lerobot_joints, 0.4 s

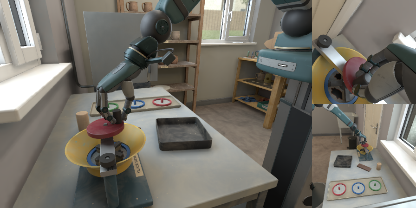R joints -25 51 83 9 0, 669 302 1013, -1 0 -100, 91 42 0, 12, tips 16 33 124, 24 61 125, 6 60 125. Torso joints 774. Camera 564 688 1198, 2 -93 -36, -100 -2 -1
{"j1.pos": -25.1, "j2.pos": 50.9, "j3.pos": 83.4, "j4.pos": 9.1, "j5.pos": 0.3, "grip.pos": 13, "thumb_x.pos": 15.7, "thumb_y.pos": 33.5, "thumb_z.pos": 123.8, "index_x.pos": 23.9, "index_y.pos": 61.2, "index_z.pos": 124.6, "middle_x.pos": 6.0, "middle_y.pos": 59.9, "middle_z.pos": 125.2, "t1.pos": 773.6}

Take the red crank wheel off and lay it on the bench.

{"j1.pos": -24.8, "j2.pos": 47.5, "j3.pos": 84.0, "j4.pos": 11.7, "j5.pos": 0.0, "grip.pos": 0, "thumb_x.pos": 16.6, "thumb_y.pos": 46.2, "thumb_z.pos": 120.0, "index_x.pos": 22.7, "index_y.pos": 55.2, "index_z.pos": 122.8, "middle_x.pos": 5.4, "middle_y.pos": 51.5, "middle_z.pos": 121.4, "t1.pos": 773.7}
